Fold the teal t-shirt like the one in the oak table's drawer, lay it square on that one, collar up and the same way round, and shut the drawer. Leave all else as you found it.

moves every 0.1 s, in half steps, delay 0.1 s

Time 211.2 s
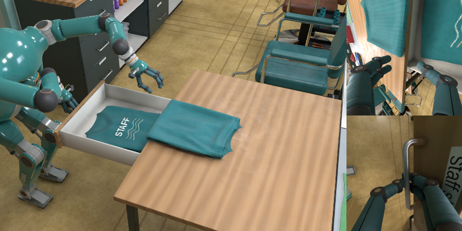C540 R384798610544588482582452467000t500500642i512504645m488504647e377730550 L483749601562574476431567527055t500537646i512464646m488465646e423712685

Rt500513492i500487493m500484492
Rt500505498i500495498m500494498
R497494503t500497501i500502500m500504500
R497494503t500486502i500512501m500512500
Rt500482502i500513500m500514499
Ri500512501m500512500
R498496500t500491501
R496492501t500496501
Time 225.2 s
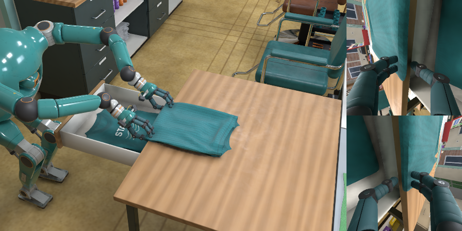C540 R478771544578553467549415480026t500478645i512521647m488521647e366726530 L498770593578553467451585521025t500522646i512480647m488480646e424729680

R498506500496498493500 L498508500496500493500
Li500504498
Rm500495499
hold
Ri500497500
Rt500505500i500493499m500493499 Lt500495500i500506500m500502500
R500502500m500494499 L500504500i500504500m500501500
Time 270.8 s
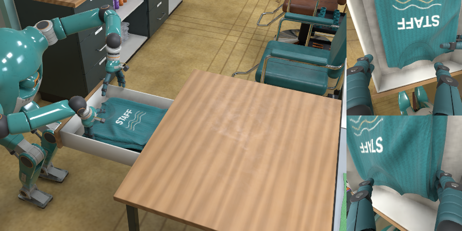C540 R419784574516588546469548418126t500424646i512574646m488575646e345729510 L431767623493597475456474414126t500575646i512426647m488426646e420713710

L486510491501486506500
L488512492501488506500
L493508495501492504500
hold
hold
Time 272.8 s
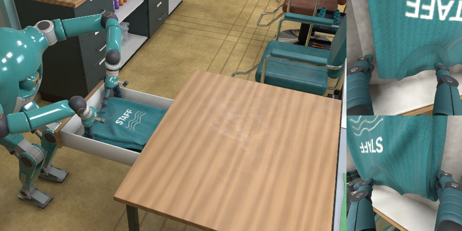C540 R419784574516588546469548418126t500424646i512574646m488575646e344728510 L428788622491596475467473410126t500575646i512426647m488426646e422722709

hold
L500500500
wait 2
L500500498
L499500494
R500498500 L498500492
L497500495
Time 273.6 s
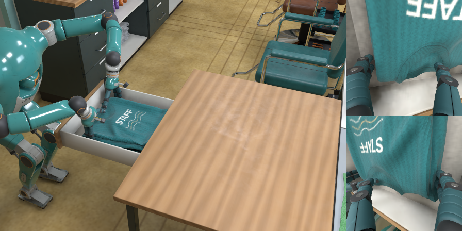C540 R419784574516588546469548418126t500424646i512574646m488575646e344728510 L428789621490596474467472410126t500575646i512426647m488426646e422722708

L497500495
R502500500500500498500 L496500493
R502498500 L498500492
L498500492
L496500491
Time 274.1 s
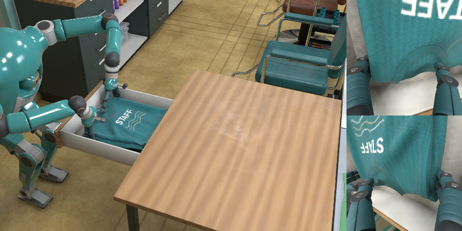C540 R419783574517587545470548418126t500424646i512574646m488575646e344728510 L427789619490596474467472410126t500575646i512426647m488426646e422723706

L496500491e502496491
L498498492498500500500e501494496
R500498500 L498498492
L496500493
R502498500 L496500491
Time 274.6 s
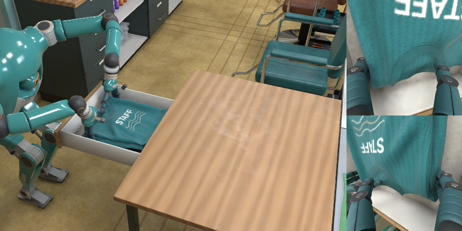C540 R419783574517587545470548418126t500424646i512574646m488575646e344728510 L427789617490596473467472410126t500575646i512426647m488426646e423722705

L496500491
L498500490
R500500500 L498500492
L496500493
L496500493498502500500
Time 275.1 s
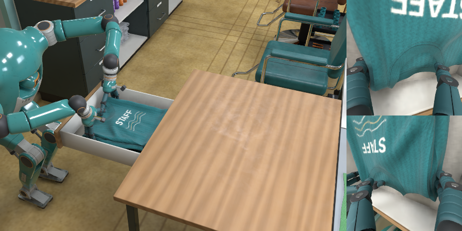C540 R419783574517588545470548418126t500424646i512574646m488575646e345728510 L426789615490596473467472410126t500575646i512424646m488425646e423722703

R500498500 L498500492i500503501m500502501
Rm500498501 Li500504502
Li500505502m500504502
Rm500497501
Ri500499501 Li500506503
Lm500504502
Rm500497501 Li500506503m500505502
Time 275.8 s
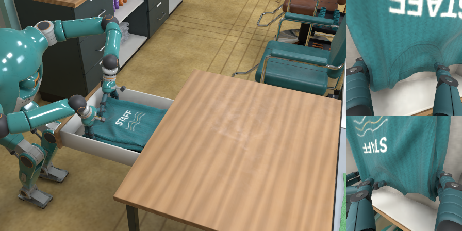C540 R419783574517588545470548418126t500424646i512575647m488575646e345728510 L425789614490596473466471410126t500575646i512424646m488425646e423722702

hold
R500500502502502500500m500496502 Li500507502
R498498502
R498494502504500499500i500498501 Li500507502
R497492503506500499500
R497492503506500499500m500498500
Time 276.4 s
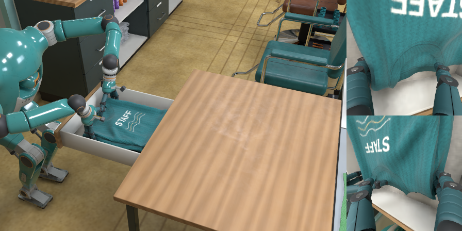C540 R419781575517587547470550419126t500424646i512574647m488572648e344728509 L425789614490596473466471410126t500575646i512427647m488428647e423722702

R499494504503500497500i500500499m500501499 Li500504501
R499494504503500497500m500502499 Li500503501m500501500
R499494504506500499500 Lm500500499
R499496504506500499500i500501500 Li500501501m500498499
R499496504504500499500m500501500
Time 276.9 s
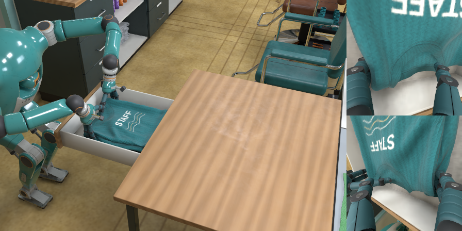C540 R418780576519584551471554421126t500424646i512574646m488573647e343728509 L425789613490596473466471410126t500575646i512428647m488429647e423722702

R499496504504500499500
R501498506504500499500 Li500501500m500499500
R501500506503500497500
R501498506503500497500 Li500500499
R501498504504500499500
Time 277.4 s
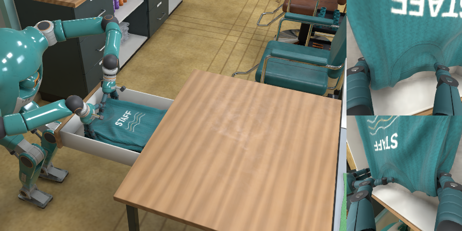C540 R418779578520582554472557423126t500424646i512575647m488575647e342729508 L425789613490596473466471410126t500575646i512428647m488426647e423722702

R501500504504500499500
R501500504 Li500499500
R500500502502500500500
Li500499500
hold
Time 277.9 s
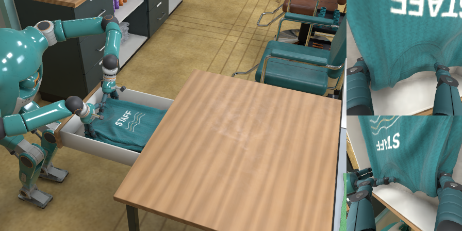C540 R419779578521581555472559424126t500424646i512575647m488575647e342730508 L425789613490596473466471410126t500575646i512426646m488426647e423722702

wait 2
R498494502502500500500 L502500508500498500500
R499488504 L505498515
R498486502 L506496519
R499486496e502484502 L507494521502500500500
R498486490496500501500e500482500 L506490519
